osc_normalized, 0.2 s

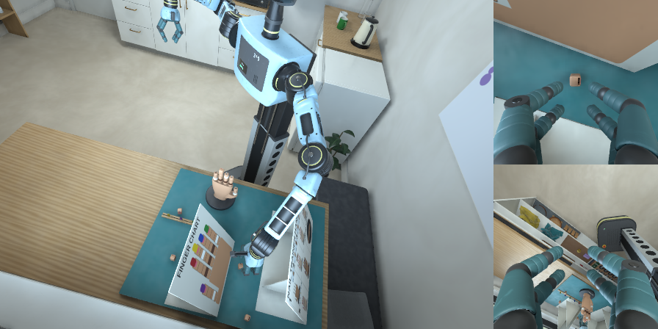R 283 -441 410, 17 13 -98, -98 15 -15, 31, tips 19 -24 131, 19 24 131, -19 23 131, -19 -24 131. L 420 570 67, 10 -5 -99, -43 -90 0, 32, tips 18 24 131, 19 -24 131, -19 -24 131, -19 24 131. Base. Camera 699 725 1051, -43 -44 -79, -83 53 15

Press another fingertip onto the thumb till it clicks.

[0.002, 0.000, -0.001, 0.000, 0.000, 0.000, 0.43, 0.000, 0.000, 0.000, 0.000, 0.000, 0.000, 0.000, 0.000, 0.000, 0.000, 0.000, 0.000, 0.004, 0.005, -0.110, 0.000, 0.000, 0.000, 0.43, 0.000, 0.000, 0.000, 0.000, 0.000, 0.000, 0.000, 0.000, 0.000, 0.000, 0.000, 0.000, 0.000, 0.000, 0.000]
